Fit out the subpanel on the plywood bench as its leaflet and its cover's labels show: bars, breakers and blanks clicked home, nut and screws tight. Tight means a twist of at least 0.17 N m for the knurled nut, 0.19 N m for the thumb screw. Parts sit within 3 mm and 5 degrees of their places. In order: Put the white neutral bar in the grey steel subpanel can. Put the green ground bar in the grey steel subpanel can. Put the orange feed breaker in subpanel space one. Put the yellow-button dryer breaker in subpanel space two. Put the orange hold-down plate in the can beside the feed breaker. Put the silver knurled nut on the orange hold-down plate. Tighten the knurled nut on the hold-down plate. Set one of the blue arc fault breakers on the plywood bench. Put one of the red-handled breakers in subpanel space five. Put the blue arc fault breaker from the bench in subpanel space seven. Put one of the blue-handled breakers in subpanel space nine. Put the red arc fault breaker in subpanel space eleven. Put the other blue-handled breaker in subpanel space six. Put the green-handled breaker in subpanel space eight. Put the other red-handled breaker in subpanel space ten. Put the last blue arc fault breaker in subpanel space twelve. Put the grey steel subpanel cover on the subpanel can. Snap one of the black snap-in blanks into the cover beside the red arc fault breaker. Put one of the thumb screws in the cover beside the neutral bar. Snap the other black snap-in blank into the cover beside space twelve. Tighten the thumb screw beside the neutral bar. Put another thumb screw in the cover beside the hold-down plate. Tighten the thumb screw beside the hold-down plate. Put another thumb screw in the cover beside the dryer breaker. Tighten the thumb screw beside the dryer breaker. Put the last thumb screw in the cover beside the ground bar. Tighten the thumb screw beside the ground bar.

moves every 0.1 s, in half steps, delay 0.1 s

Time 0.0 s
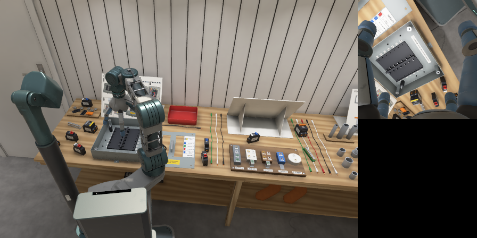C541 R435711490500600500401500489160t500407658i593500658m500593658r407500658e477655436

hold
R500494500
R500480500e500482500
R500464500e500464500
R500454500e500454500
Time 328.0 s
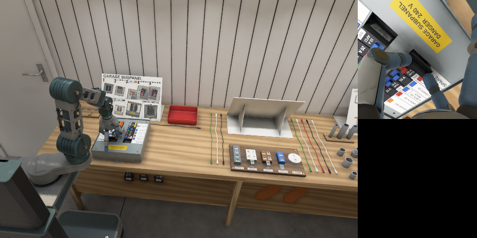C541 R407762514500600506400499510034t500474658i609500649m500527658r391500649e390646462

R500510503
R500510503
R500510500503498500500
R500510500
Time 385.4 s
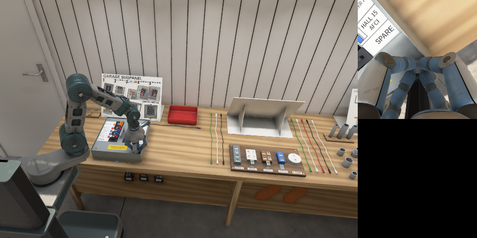C541 R446764491500600500479500402015t500484657i516500657m500518658r483500658e399649471

R500504500500568500500r504500499
R500504500500526500500i499500500
Rm500496499
hold
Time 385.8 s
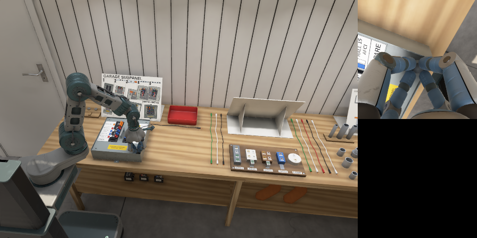C541 R446764491500600500451500413014t500484657i517500658m500517658r483500658e399649472

Rt500499500i502500500m500499499r501500499
R502496501t500498500m500499499e502498494
R502490501500494500500t500501500i499500500m500497499r503500499e497496490
R500492500500456500500r503500499e499498489
R497496500500414500500t500505498i492500497m500493497r507500497e504498488
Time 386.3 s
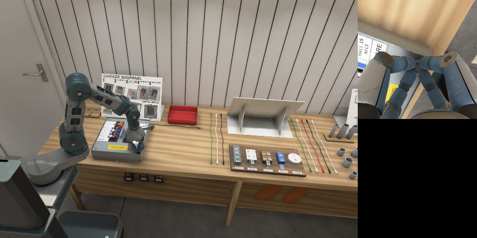C541 R446763491500600500456500410013t500483657i517500658m500516657r484500657e398648470

R500498500500392500500t500501500i499500500m500501501r499500501
R500500500500388500500t500499500i501500500m500502501
R500500500500388500500t500498501i503500501
R500500500500388500500
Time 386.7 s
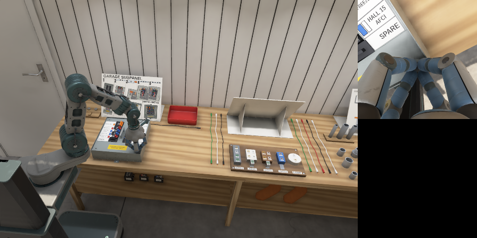C541 R446763492500600500533500406011t500485657i515500657m500515657r485500657e400648467

R500500500500388500500r499500500
R498500499500388500500
R498500499500388500500e510502477
R500500500500388500500
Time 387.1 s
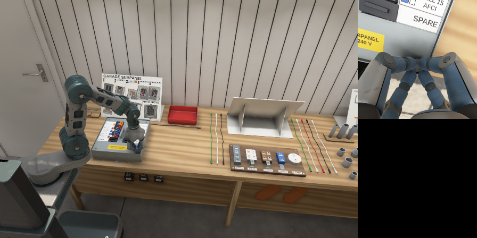C541 R446763492501600499592499461013t500484657i516500657m500516657r484500658e401648464

R501500498502388501500
R499500502500388503500
R499500502500388500500
R502500501500388500500
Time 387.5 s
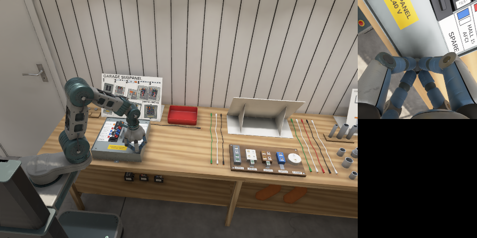C541 R446763492500600500591500542013t500484657i516500657m500516657r484500657e403648461

R501500498500388500500
R500500500500388500500
R500500500500388500500
R500500500500388500500
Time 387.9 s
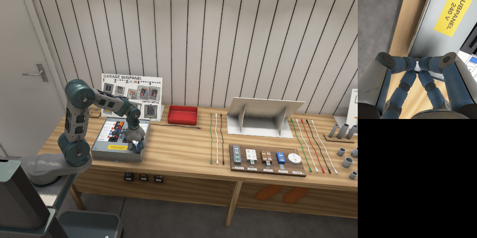C541 R446763492500600500530500595013t500484657i516500657m500516657r484500657e404649458

R500500500500388500500
R500500500500388500500
R500500500500388500500
R500500500500388500500
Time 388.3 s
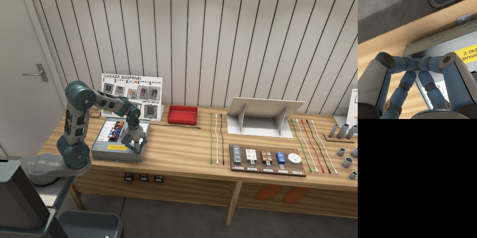C541 R446763492500600500449500586013t500484657i516500657m500516657r484500657e405650456

R498500499500388500500
R498500499502388501500
R500500500502388501500
R500502500501396498500e506506487
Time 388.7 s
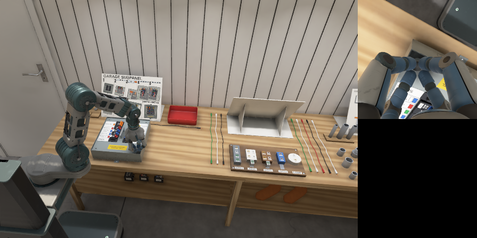C541 R446763491499600500402499520013t500484657i516500657m500516657r484500657e406650455

R499508502501434498500
R500514500500476500500
R502512501500496500500
hold
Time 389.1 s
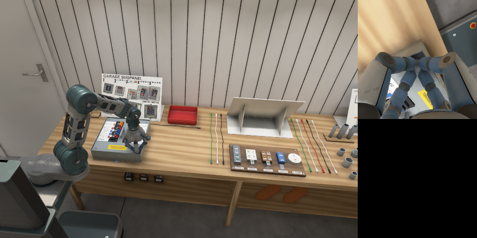C541 R446764491500600500402500480012t500484657i516500657m500516657r484500657e408651454

Rt500505498i492500497m500492497r507500497
R500510500
Rt500504498
R500514500
R500516500
R500518500
R502520501
